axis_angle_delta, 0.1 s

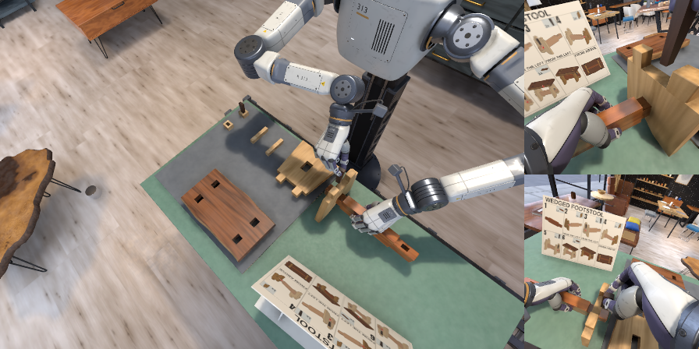R 470 180 248, -1 40 -92, 100 0 -1, 1, tips 15 34 123, 17 55 125, 6 45 63, -10 43 56, -22 41 51. L 469 284 81, -4 -44 -90, -100 9 0, 24, tips 15 -26 124, 19 -65 125, 4 -65 125, -12 -63 121, -29 -61 109. Base. Camera 838 333 946, -26 -39 -88, -71 70 -10

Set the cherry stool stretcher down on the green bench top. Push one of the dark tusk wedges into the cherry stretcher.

right position: 0.0 0.4 0.0; rotation: 0.84 -0.53 -0.12 0.2; gripper: 0.0; thumb: 0.6 2.5 -1.0; index: 0.5 -2.6 -1.3; middle: 0.0 0.0 0.0; ring: 0.0 -0.1 0.0; little: 0.0 0.0 0.0
left position: 0.0 0.0 0.1; rotation: -0.09 0.83 0.55 0.2; gripper: 0.9; thumb: 0.5 -4.1 -1.9; index: 0.1 2.2 -0.9; middle: 0.0 0.9 -0.4; ring: 0.0 0.4 -0.1; little: 0.0 0.2 0.0
base: 0.0 0.0 0.0
